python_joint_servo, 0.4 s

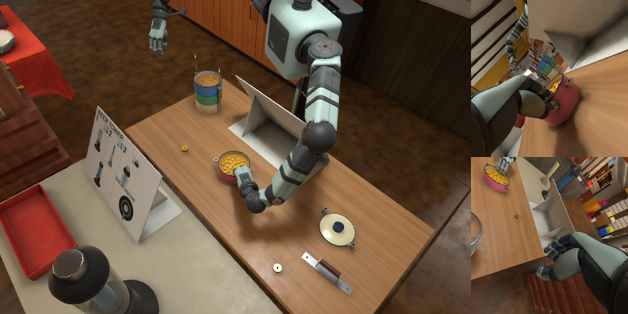R joints 136 54 40 100 34 -29 -89, 515 -249 282, 0 0 -100, 57 82 0, 30, tips 13 18 104, 18 61 106, 3 60 105, -11 61 102. L joints 79 60 35 73 -30 -70 -120, 370 295 47, -4 -53 -85, 6 84 -53, 0, tips 14 -34 103, 17 -45 105, 4 -42 104, -11 -45 102. Torso joints 758. Base. Camera 651 908 979, -24 -59 -77, -94 35 2
right.servo_j([2.375, 0.938, 0.692, 1.747, 0.601, -0.499, -1.557])
right.gripper.move(0.030)
right.move_thumb(0.013, 0.018, 0.104)
right.move_index(0.018, 0.061, 0.106)
right.move_middle(0.003, 0.060, 0.105)
right.move_ring(-0.011, 0.061, 0.102)
left.servo_j([1.385, 1.055, 0.605, 1.274, -0.524, -1.221, -2.092])
left.gripper.move(0.000)
left.move_thumb(0.014, -0.034, 0.103)
left.move_index(0.017, -0.045, 0.105)
left.move_middle(0.004, -0.042, 0.104)
left.move_ring(-0.011, -0.045, 0.102)
torso.move(0.758)
base.move(0.000, 0.000, 0.000)

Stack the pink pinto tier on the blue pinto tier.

right.servo_j([2.377, 0.940, 0.692, 1.749, 0.602, -0.498, -1.558])
right.move_thumb(0.012, 0.018, 0.104)
right.move_ring(-0.010, 0.061, 0.102)
left.servo_j([1.480, 1.078, 0.536, 1.332, -0.515, -1.216, -2.088])
left.move_thumb(0.015, -0.060, 0.089)
left.move_index(0.017, -0.027, 0.097)
left.move_middle(0.004, -0.037, 0.101)
left.move_ring(-0.010, -0.040, 0.100)
